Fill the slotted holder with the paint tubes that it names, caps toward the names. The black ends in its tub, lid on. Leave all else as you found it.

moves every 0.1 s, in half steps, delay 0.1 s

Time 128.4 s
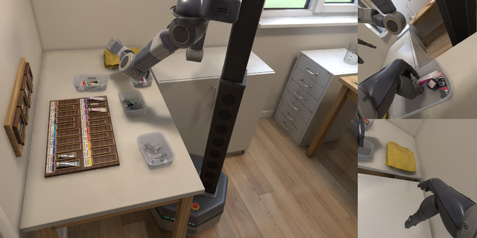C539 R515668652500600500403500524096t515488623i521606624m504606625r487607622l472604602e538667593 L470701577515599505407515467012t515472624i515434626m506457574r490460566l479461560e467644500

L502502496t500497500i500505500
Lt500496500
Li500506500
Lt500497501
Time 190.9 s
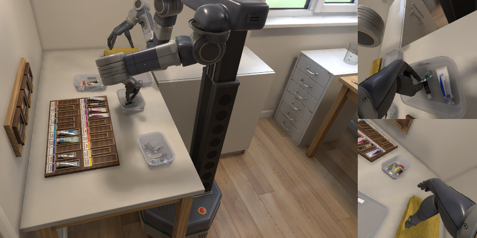C539 R438668597500600500405500469096t515488623i521606624m504606625r487607622l472604602e489667559 L458701524475597502437485424000t515464624i516442626m507456569r490460561l479460556e460613437

Lt502489496m500500497r500500497l500500498
Lm500500497l500500498
L502496499m500500497r500499498l500500498
L502488499
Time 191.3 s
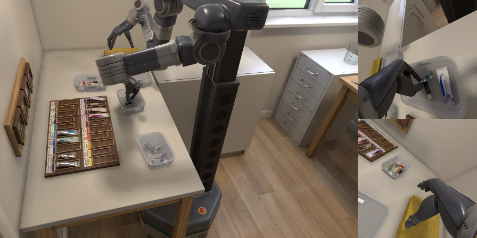C539 R438668597500600500405500469096t515488623i521606624m504606625r487607622l472604602e489667559 L458701524475597502437485424000t515464624i516443625m507456566r490460559l479460553e460613437

L503474498m500500497r499499498l500499498
L503450498e493464493
L502430499
L496426493500498500500m500499499r500498499l500499499
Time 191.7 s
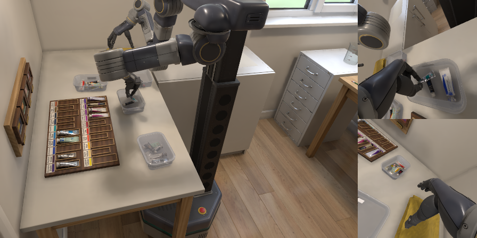C539 R438668597500600500405500469096t515488623i521606624m504606625r487607622l472604602e489667559 L458693524474597502437485424000t515463624i516443625m507456563r490459557l478459551e459609436

L486436483500492500500
L464460464502482499500e508476458
L441484445504474499500e517490443
L427496431504468499500e522498437
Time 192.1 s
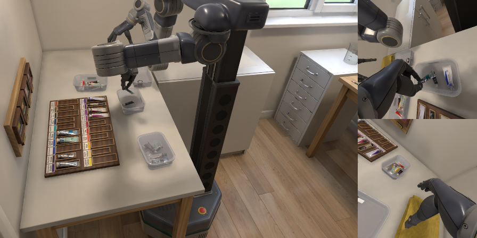C539 R438668597500600500405500469096t515488623i521606624m504606625r487607622l472604602e489666559 L450682517474597500447486416000t515463624i516443625m507455562r490457556l478458551e460601426

L420500424504464499500e527504436
L416500422504462499500e528508442
L417498423506462501500e527504450
L419498422506462501500e527506455
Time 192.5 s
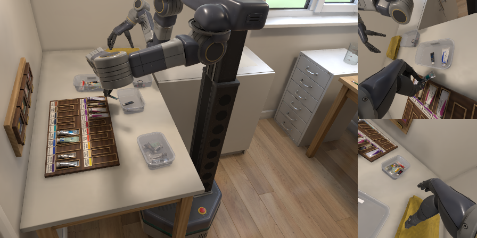C539 R438668597500600500405500469096t515488623i521606624m504606625r487607622l472604602e489666559 L432682500476597497472490404000t515463624i516443625m507455562r490457556l478458551e466601413

L419500422504462502500e524510464
L419502422503462501500e521510471
L417506423504462502500e517512479
L417518423504462502500e512522489
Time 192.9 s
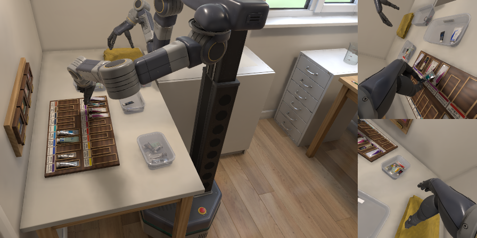C539 R439668597500600500405500469096t515488623i521606624m504606625r487607622l472604602e489666559 L416682485476597494498493400000t515463624i516443625m507455562r490457556l478458551e470603408

L418530425504464502500e509530499
L426536429504466502500e504536507
L438534440502470503500e502536511
L460524462502480503500e500522510
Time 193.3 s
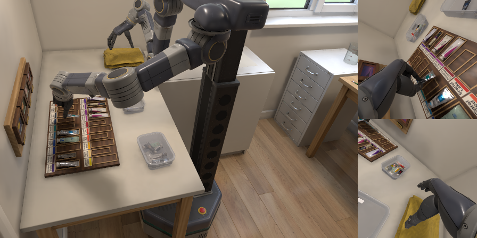C539 R438668597500600500405500469096t515488623i521606624m504606625r487607622l472604602e489666559 L396690468478597490527496404000t515463624i516443625m507455562r490457556l478458551e472611407

L479512480502490503500
L493504493
L502500499498500501500
hold
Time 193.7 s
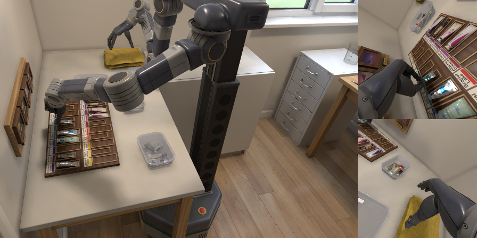C539 R438668597500600500405500469096t515488623i521606624m504606625r487607622l472604602e489666559 L393692465477597490531498405000t515463624i516443625m507455562r490457556l478458551e472613408

hold
hold
Lt503489497
hold
L503496501
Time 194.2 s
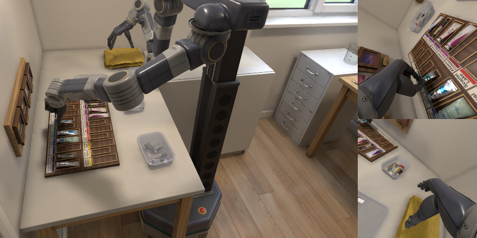C539 R438668597500600500405500469096t515488623i521606624m504606625r487607622l472604602e489666559 L393692465477597489531497405000t516463624i516443625m507455562r490457556l478458551e472612408

Lt499492497
Lt499494498i501506498
Lt498502502i499498502m499502512r500502510l501503509
Lt499500502i500499502
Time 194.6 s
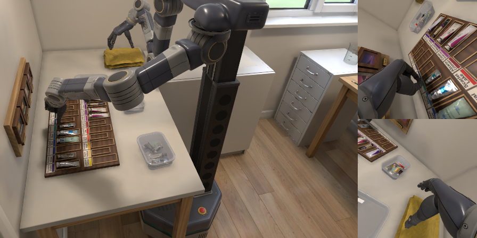C539 R438668597500600500405500469096t515488623i521606624m504606625r487607622l472604602e489666559 L393692465477597489531497405000t516459623i517447624m507455563r490458556l478458551e472612408

Lt499499501i500502501
Lt500498499
Lt500494498i501506498m501500500
L504490499502500496500t500497499i500503499
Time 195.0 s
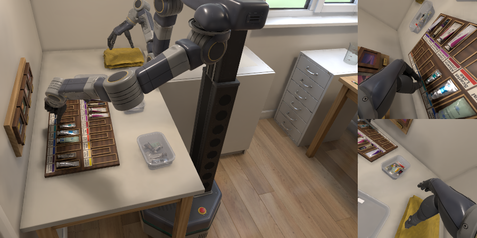C539 R438668597500600500405500469096t515488623i521606624m504606625r487607622l472604602e489666559 L393692465477597489531497405000t515460624i516447626m506457574r490459566l479461559e472612408

L507480500506500491500t500505500i499494500
L510478500509500482500t500511500i499488500
L516482502513502469500t500512500i499488500m499500501
L516488502513502472500
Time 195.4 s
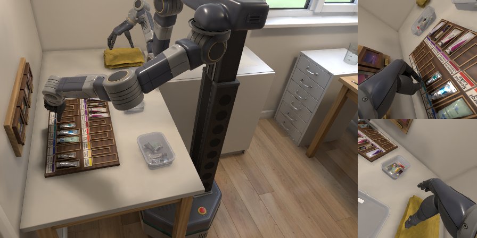C539 R439668597500600500405500469096t515488623i521606624m504606625r487607622l472604602e489666559 L395688465488599494530499405002t515466624i516440626m507457574r490459566l479461560e471612410

L511494502509500482500
L507498500503500491500
hold
L503498501500500500500
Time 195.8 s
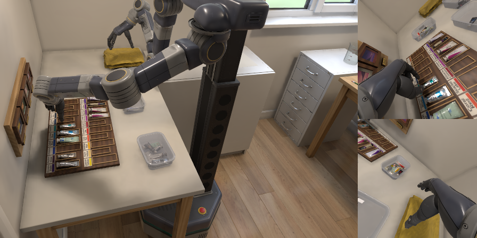C539 R438668597500600500405500469096t515488623i521606624m504606625r487607622l472604602e489666559 L398688466500600500530500405011t515472624i515435626m506457575r490459566l479461560e470613412

hold
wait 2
L503502501
L504508502
L503520501
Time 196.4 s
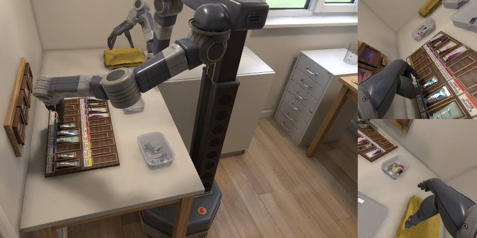C539 R438668597500600500405500469096t515488623i521606624m504606625r487607622l472604602e489666559 L398688466500600500530500405011t515472624i515435626m506457575r490459566l479461560e470614412

L503532501e497514514
L503538501
L502536499
L502524499
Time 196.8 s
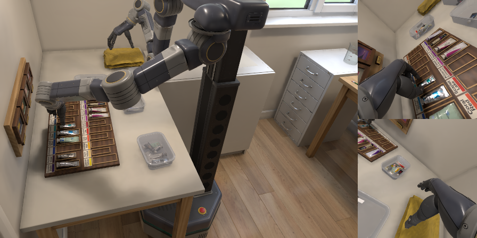C539 R438668597500600500405500469096t515488623i521606624m504606625r487607622l472604602e489666559 L398695467500600500530500405011t515472624i515435626m506457575r490459566l479461560e469618415

L503512498
hold
hold
L503498501t500496500i500505500
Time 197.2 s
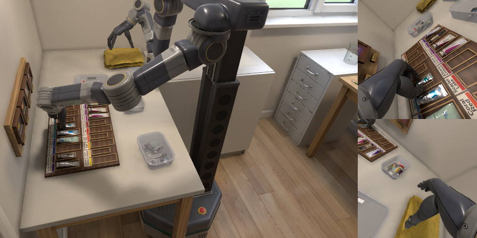C539 R438668597500600500405500469096t515488623i521606624m504606625r487607622l472604602e489666559 L398698466500600500530500405011t515472624i515435626m506457575r490459566l479461560e470619416

Lt500495500i500506500
Lt500495500i501507500
Lt500496500i501507500
Lt500496500i501507500
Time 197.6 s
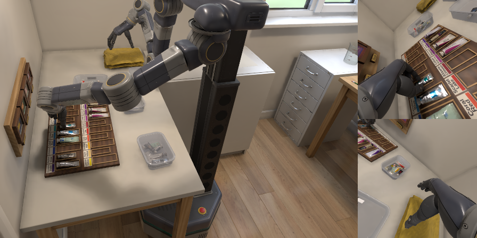C539 R438668597500600500405500469096t515488623i521606624m504606625r487607622l472604602e489666559 L398698466500600500530500405003t515467624i516441626m506457575r490459566l479461560e470619416

Lt500496500i501507499
Lt499496500i500504499
Lt500498499i500504499m500500499
Lt501494498i501507498m500500498r500500499l500500499
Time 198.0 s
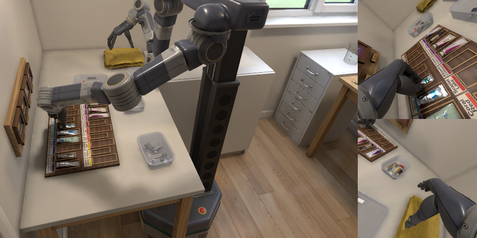C539 R439668597500600500405500469096t515488623i521606624m504606625r487607622l472604602e489666559 L398698467500600500530500405000t515463625i516447626m506457575r490459566l479461560e470619416

Lt501494498i502508497m501500497r500500497l500500497
Lt500493498i501509497m501500497l501500497
Lt500493498i501508497m500500497r500500497
L502500499m500500497r500500497l501499497
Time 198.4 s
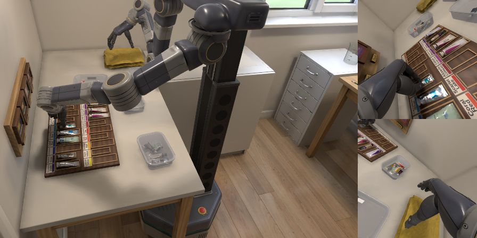C539 R438668597500600500405500469096t515488623i521606624m504606625r487607622l472604602e489666559 L398698467500600500530500405000t515462624i517451625m507457571r490459563l479461557e470619416

L498500497m500500497
L493500497m500500497r500500497l500500498
L493500497m500500497r500499497l500500498
L493500497m500500497l500500498
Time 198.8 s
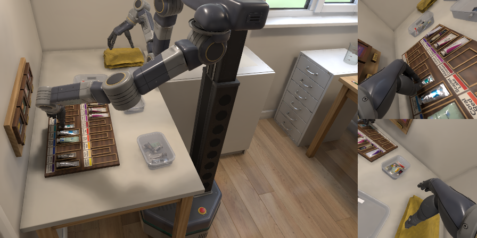C539 R438668597500600500405500469096t515488623i521606624m504606625r487607622l472604602e489666559 L396698466500600500530500405000t515462624i517451625m506457567r490459559l479461554e469619417

L496500498m500500497r500499498l500499498
hold
Lt500497499i500502499m500500501r500500501l500500501
Lt500504500i499491501m500500506l501502503
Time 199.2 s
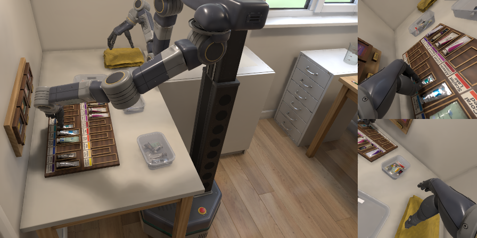C539 R438668597500600500405500469096t515488623i521606624m504606625r487607622l472604602e489666559 L395698466500600500530500405000t515462624i517451625m506457564r490458557l479460552e468619418

Lt500509501i498485501m500500506r500501505l500501505
Lt500510501i498486501m500500506
Lt500508501i499491500m500500502l500500503
Lt500503500m500500502r500500502
